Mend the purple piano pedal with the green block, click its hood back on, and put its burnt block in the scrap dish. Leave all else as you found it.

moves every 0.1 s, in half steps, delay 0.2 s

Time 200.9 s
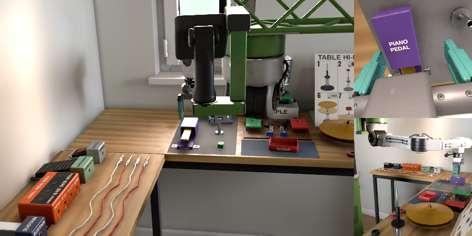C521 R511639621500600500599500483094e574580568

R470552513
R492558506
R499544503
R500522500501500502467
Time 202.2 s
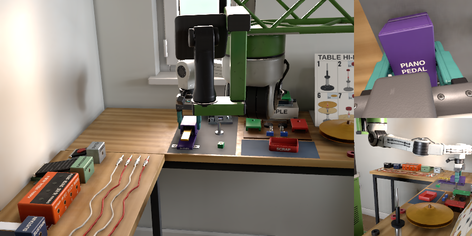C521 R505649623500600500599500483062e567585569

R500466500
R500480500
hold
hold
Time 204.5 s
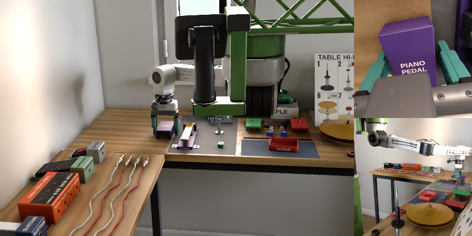C521 R482655623500600500599500483075e547587573

hold
R500484500
R500468500
R500454500
R504446499500500500468
R526444492
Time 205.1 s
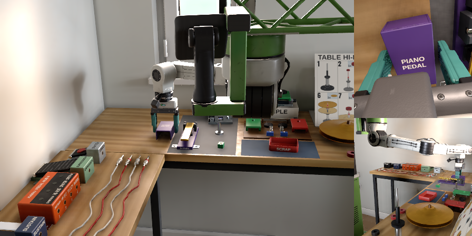C521 R482651624500600500599500483075e547586573

R552454481
R572472474
R580492468e587506481
R575512472e576518479
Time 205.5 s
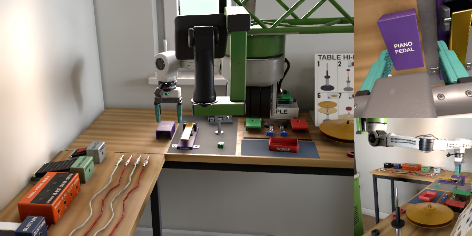C521 R488640622500600500599500483068e554580573

R558526479
R532532487
R511530495
R502522499
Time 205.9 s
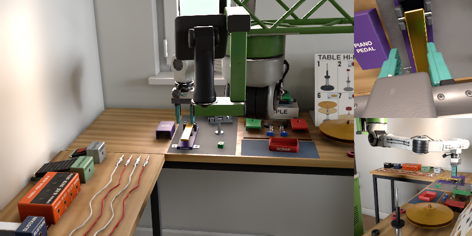C521 R503642616500600500599500483043e571583568

R501514502500500500476
R500508500
R500504500
hold
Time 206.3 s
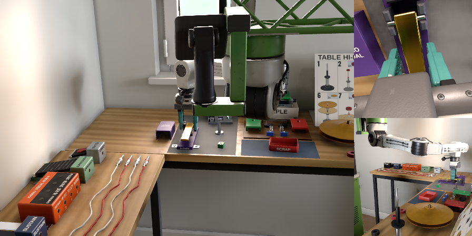C521 R504647615500600500599500483043e572585568

hold
hold
hold
hold
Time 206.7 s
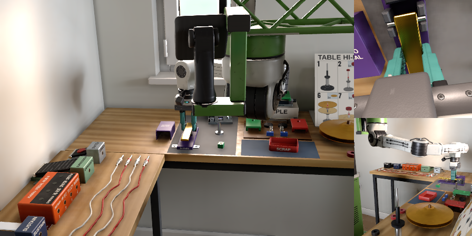C521 R504648615500600500599500483029e572585568

R500484500
R503468498
R520462486
R541470474
R558488464
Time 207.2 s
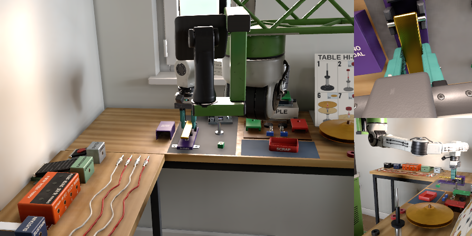C521 R504644615500600500599500483029e572584568

R563506461
R555530464
R541546474
R521558488
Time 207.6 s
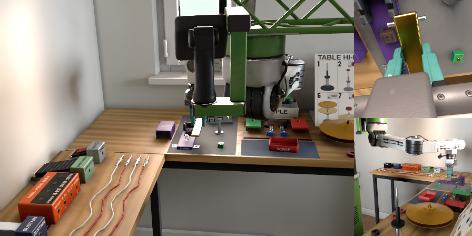C521 R515642608500600501599501483029e584582562

R508558497
R500540500
R500518500500500500514
R500506500
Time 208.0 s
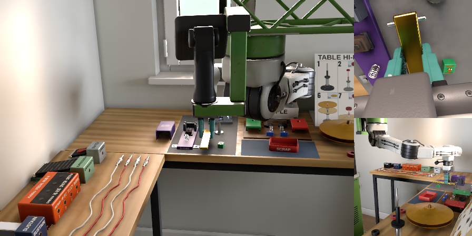C521 R521653605500600500599500483029e589589558

hold
hold
hold
hold
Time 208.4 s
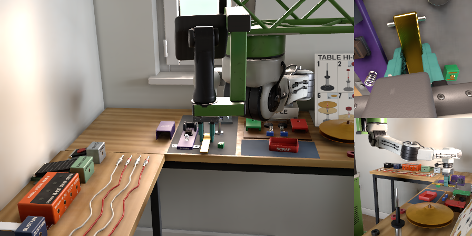C521 R521656605500600500599500483029e589590558

hold
hold
R499484498e500500500
R499466498
R500452500
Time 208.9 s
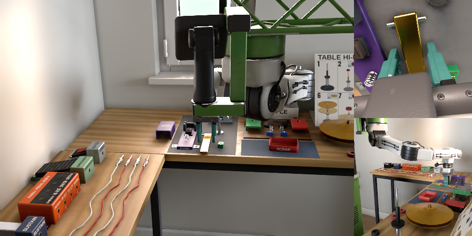C521 R521656605500600500599500483043e589590558

R496446505
R467450523
R435464540
R423492546
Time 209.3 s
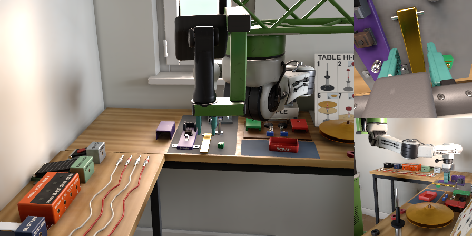C521 R520647605500600500599500483043e589586559

R430518544
R458536527502500499500
R485540510
R499530503
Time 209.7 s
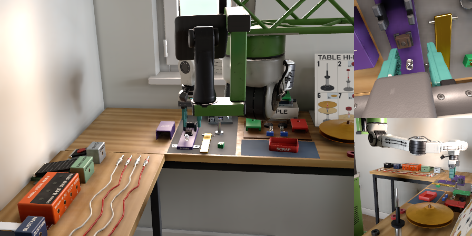C521 R506644614500600499599500483043e574583567

R500518500500500500470
hold
R500504500
hold
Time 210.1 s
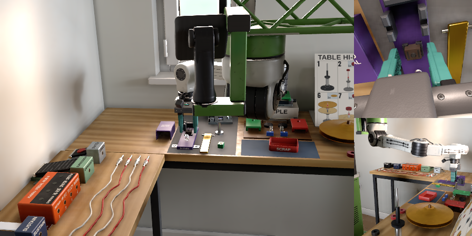C521 R504650616500600500599500483043e571586568

hold
hold
hold
hold
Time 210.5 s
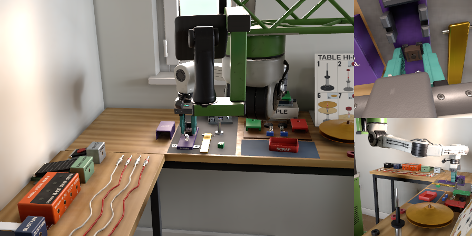C521 R504651616500600500599500483026e571587568

hold
hold
Re502470503
Re500442507
Re495438506
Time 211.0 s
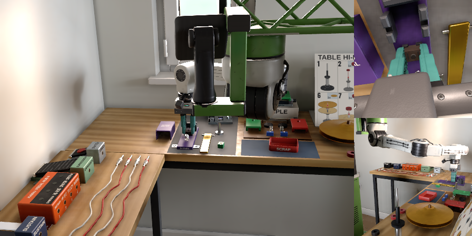C521 R504651616500600500599500483023e571587568

Re493444505
R500500500
hold
R502494499
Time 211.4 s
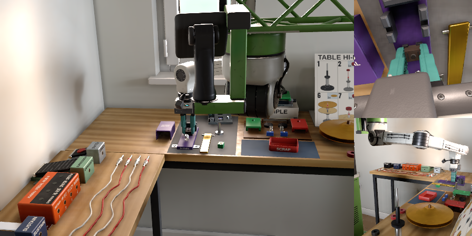C521 R504651616500600500599500483023e570574569

R500478500
R500462500
R500454500e487414499
R508458497500502500500e497416495
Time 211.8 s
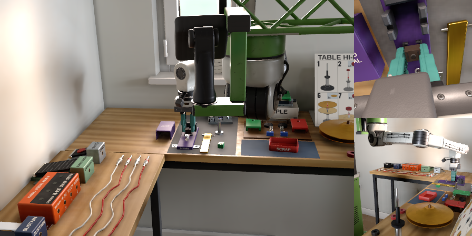C521 R504648616500600500599500483023e570572569

R532466490500508500500
R560482478498516501500
R584488471500522500500
R598494466500526500500
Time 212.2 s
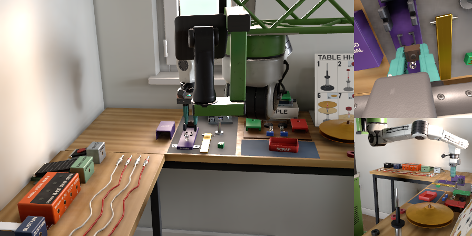C521 R509640614500600500598500479023e571560568

R604500464500526500500
R604502464500526500500
R603502465500526500500
R604504464497526499500
